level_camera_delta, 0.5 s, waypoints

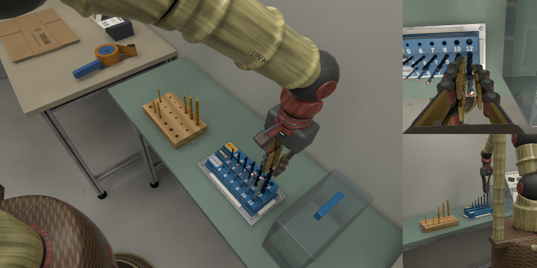R 175 537 336, 0 100 0, 60 0 -80, 11. Camera 1576, -1 77 64, 100 1 0

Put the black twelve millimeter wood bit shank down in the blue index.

R500502500500500500515
